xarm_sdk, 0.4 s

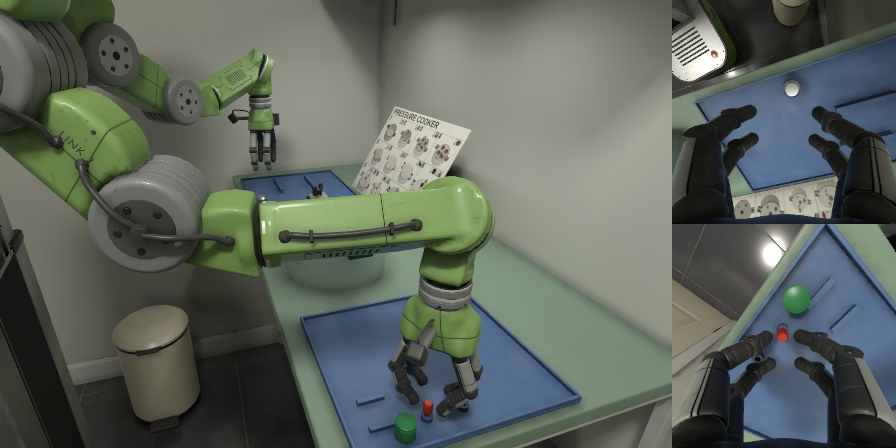R 431 -323 37, 0 0 -100, -56 83 0, 22, tips 18 -20 146, 18 19 147, -18 20 146, -18 -18 147. L 451 490 149, 0 0 -100, 44 90 0, 61, tips 19 38 146, 18 -39 147, -18 -39 146, -18 39 146. Base. Camera 141 -639 465, 39 83 -41, 90 -43 -1
right.set_servo_cartesian([431.3, -323.4, 37.1, 180.0, 0.1, -146.2])
right.set_gripper_position(151)
right.move_thumb(18.0, -19.6, 146.3)
right.move_index(18.4, 18.7, 146.6)
right.move_middle(-18.4, 20.0, 146.2)
right.move_ring(-18.4, -18.0, 146.8)
left.set_servo_cartesian([451.3, 489.5, 148.5, -180.0, 0.0, 153.7])
left.set_gripper_position(412)
left.move_thumb(18.8, 38.4, 146.5)
left.move_index(18.4, -38.7, 146.8)
left.move_middle(-18.4, -38.8, 146.3)
left.move_ring(-18.4, 38.8, 146.4)
base.move(0.0, 0.0, 0.0)

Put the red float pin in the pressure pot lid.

right.set_servo_cartesian([431.5, -323.7, 35.4, 180.1, 0.2, -146.3])
right.set_gripper_position(61)
right.move_thumb(18.0, -13.1, 146.3)
right.move_index(18.4, 10.9, 146.7)
right.move_middle(-18.4, 13.8, 146.2)
right.move_ring(-18.4, -8.4, 146.9)
left.set_servo_cartesian([451.1, 489.4, 148.6, -180.0, 0.0, 153.7])
left.move_thumb(18.8, 38.6, 146.5)
left.move_index(18.4, -38.6, 146.8)
left.move_middle(-18.4, -39.1, 146.3)
left.move_ring(-18.4, 39.4, 146.3)
